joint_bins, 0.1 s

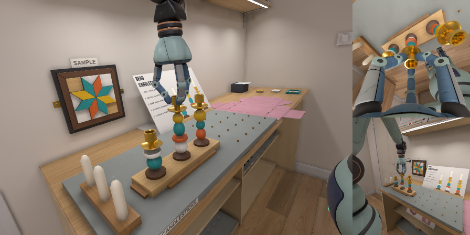R joints -14 12 113 -2 47 163, 405 99 1015, 0 0 -100, -85 -52 0, 24, tips 0 -20 146, 18 10 146, -17 10 146. Torso joints 287. Base. Camera 87 421 1109, 68 -67 -31, -72 -69 -9

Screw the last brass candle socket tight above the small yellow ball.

128 128 128 128 128 128 53 128 127 128 129 129 128 127 129 128 128 128 128 128
